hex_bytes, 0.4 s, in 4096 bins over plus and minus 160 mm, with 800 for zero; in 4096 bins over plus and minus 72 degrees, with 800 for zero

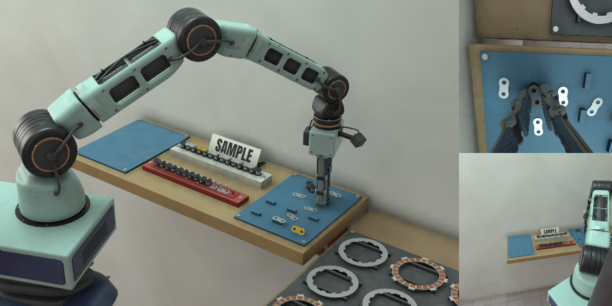R 219 935 1568, 0 100 -1, -34 -1 -94, 17. Base. Camera 1846, 0 47 89, 100 0 0

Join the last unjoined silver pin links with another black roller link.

65E83C6528017FF83BEB8800800800
